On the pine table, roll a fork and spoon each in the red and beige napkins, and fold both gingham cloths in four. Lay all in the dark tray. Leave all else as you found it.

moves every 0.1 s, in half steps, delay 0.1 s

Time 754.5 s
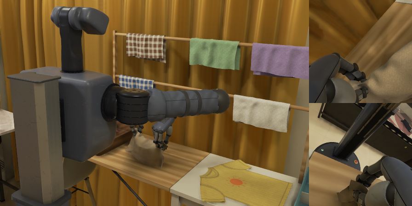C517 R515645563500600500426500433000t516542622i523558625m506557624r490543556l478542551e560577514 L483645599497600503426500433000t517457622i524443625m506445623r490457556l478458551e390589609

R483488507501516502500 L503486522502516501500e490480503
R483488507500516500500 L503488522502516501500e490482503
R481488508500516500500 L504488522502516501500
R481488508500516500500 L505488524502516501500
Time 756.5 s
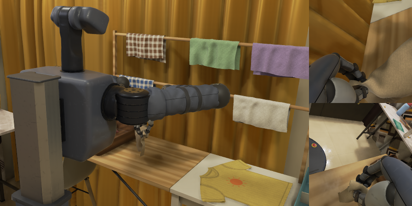C517 R493635573500600500400500494000t516542622i523558625m506557624r490543556l478542551e560572514 L490635622499599515400500493000t517457622i524443625m506446623r490457556l478458551e387578610

R477496513502518499500e496486507 L506496513502518499500
R477494513500518500500 L506496513502518499500
R475494514500518500500 L506496513504518499500
R476496516500518500500 L504496513504518501500
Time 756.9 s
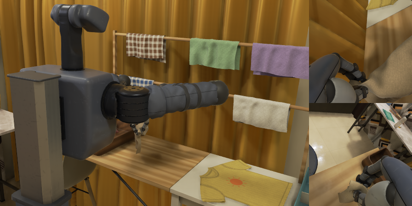C517 R488634577500600500400500508000t516542622i523558625m506557624r490543556l478542551e559569517 L492634625502599517400500508000t517457622i524443625m506446623r490457556l478458551e389577610

R476496516501518502500 L503494511504516501500
R474496516501516502500 L503496510504516499500
R474496516500518500500 L503498510504518499500
R472496519502520499500e485478519 L503496510504520499500
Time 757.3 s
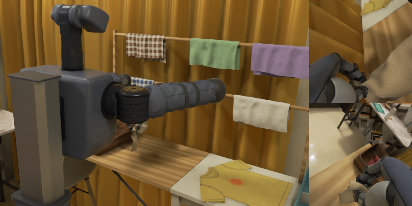C517 R482633580499600500402500521000t516542622i523558625m506557624r490543556l478542551e557568520 L493633627504598520402500521000t517457622i524443625m506446623r490457556l478458551e390579610

R470496519502520499500 L501496510504520499500
R469494522500522500500 L501496510504522499500
R466496525500522500500 L501496510504524499500
R466498525500522500500 L500498508502524499500
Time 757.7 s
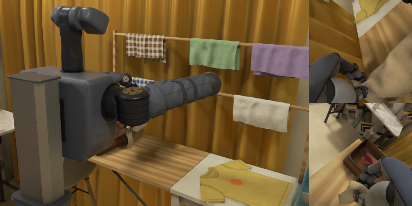C517 R476632585500600500407500537000t516542622i523558625m506557624r490543556l478542551e554564524 L493632630509597522407500537000t517457622i524443625m506446623r490457556l478458551e391581610

R468496524500522500500e473470527 L500498508502522499500
R472496523502520499500e470466526 L500498508504518499500m499504499
R477498520502518499500 L500498506501516498500
R483498512500514500500 L501498504501512498500
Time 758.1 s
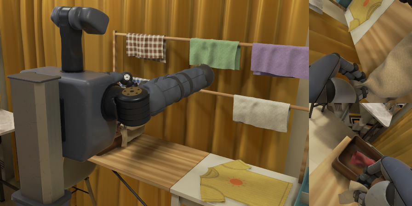C517 R469632590500600500414500551000t515542622i523558625m506557624r490543556l478542551e548557530 L494632632513597522414500551000t517457622i524443625m506446623r490457556l478458551e394583610

R488498508500508500500 L501498502502508499500m500504498
hold
L500500500
hold
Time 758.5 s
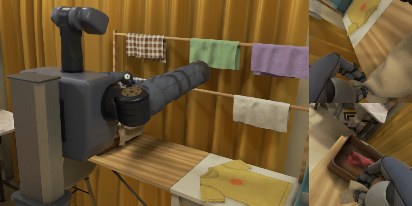C517 R467632592500600500417500556000t515542622i523558625m506557624r490543556l478542551e545555533 L494632632515597522417500555000t517457622i524443625m506446623r490457556l478458551e395584609

hold
hold
hold
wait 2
R493500504 L493500504e494492502
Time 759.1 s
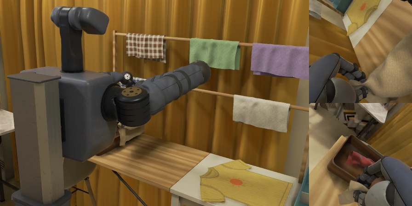C517 R467632592500600500417500555000t515542622i523558625m506557624r490543556l478542551e545555533 L494632632515597522417500555000t517457622i524443625m506446623r490457556l478458551e395584609

R486502508 L486500508
R475502514 L477502513
R465502517 L468504518
R460504520 L461504522
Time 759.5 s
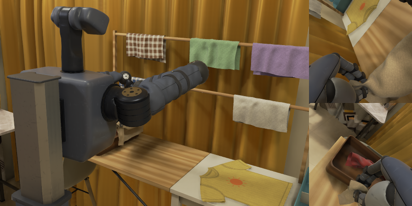C517 R464632594500600500417500555000t515542622i523558625m506557624r490543556l478542551e542555535 L491632634515596522417500555000t517457622i524443625m506446623r490457556l478458551e393583610

R459506523e463496530 L458506521
R459506523 L458506521
R461506522 L461506522
R468508518 L466506519
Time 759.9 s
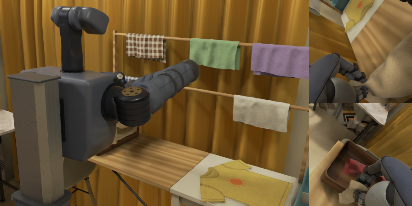C517 R455633599500600499417501555000t515542622i523558625m506557624r490543556l478542551e534555542 L482633639515596522417500555000t517457622i524443625m506446623r490457556l478458551e386585610

R475508514 L473508514
R482510510 L482512510
R487514506 L488514508
R491518505 L490516507
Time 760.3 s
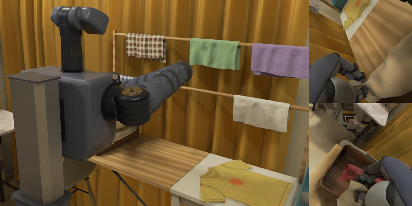C517 R449635602500600500417500555000t515542622i523558625m506557624r490543556l478542551e529558546 L476635642515597522417500555000t517457622i524443625m506446623r490457556l478458551e382586609

R493520504 L491520505
R495522504502498499500 L491524505
R495524504 L493524504501498502500e498504499
R493524504 L493522504e498504499
